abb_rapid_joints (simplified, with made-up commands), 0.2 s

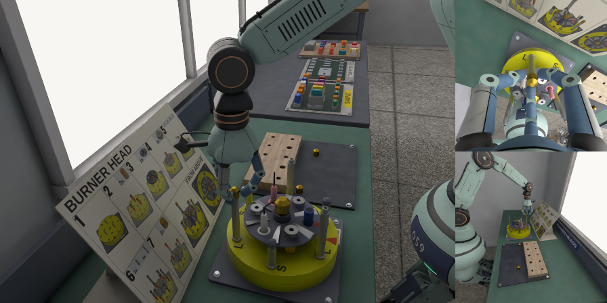R joints 1 21 94 0 57 117, 501 -9 1034, 1 -1 -100, -46 -89 0, 25, tips 0 -20 146, 19 10 146, -17 10 145. Torso joints 282. Base. Camera 542 529 1448, -5 -86 -51, -99 9 -5
MoveAbsJ [0.9,20.7,94.5,-0.3,56.6,116.6], v10, fine, tool0;
g_MoveTo 24.7;
Set_thumb [0.0,-19.7,145.6];
Set_index [18.8,10.1,146.4];
Set_middle [-17.4,10.1,145.1];
Set_torso [281.9];
Set_base [0.0,0.0,0.0];

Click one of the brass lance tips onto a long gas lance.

g_MoveTo 37.8;
Set_thumb [0.0,-27.2,146.4];
Set_index [23.3,13.4,146.5];
Set_middle [-22.9,13.1,146.2];
Set_base [0.1,0.0,0.0];
